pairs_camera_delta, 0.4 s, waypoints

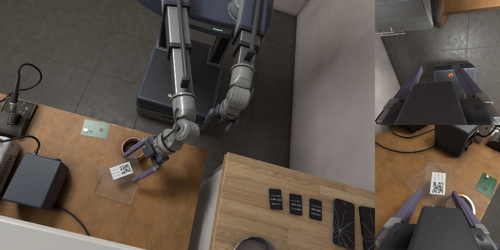R -182 135 832, -75 49 45, -40 -87 28, 77. L 116 3 1017, -18 37 91, -96 -27 -8, 80. Camera 892, 18 -37 -91

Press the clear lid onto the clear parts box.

R: position x=-3 y=+32 z=-14 rotation rx=-3.0 ry=+6.7 rz=+16.4 grip=-13 | L: position x=+0 y=+0 z=+0
